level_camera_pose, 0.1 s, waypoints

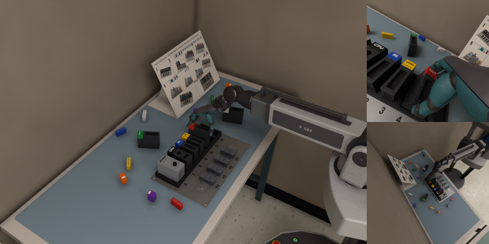R 90 1047 1177, -12 97 -23, -85 2 52, 92, tips 16 -4 123, 21 105 118, 4 101 123, -13 97 119, -28 96 101. Base. Camera 1142, 1 65 76, 100 -1 0
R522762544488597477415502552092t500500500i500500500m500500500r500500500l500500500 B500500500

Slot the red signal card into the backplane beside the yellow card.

R523762544488597480415500553078t501544495i499475505m501483501
